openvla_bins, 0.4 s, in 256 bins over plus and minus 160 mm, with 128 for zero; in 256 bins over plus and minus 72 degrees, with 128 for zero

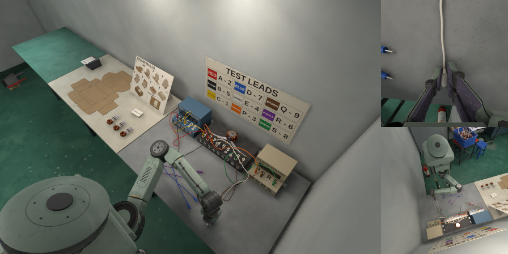R 100 469 1040, 5 64 76, 82 40 -40, 10. Base. Camera 1122, -4 -64 -77

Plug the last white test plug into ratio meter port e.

128 125 124 128 128 128 0 128 128 128
